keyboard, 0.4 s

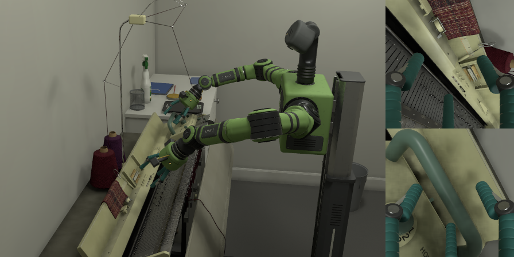R -77 834 2195, -65 69 -32, -74 -66 9, 72. L -122 790 1538, -63 73 27, -74 -67 9, 72. Camera 874, 1 37 93, 100 -2 0

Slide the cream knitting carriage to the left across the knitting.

R> a2 f2 s1
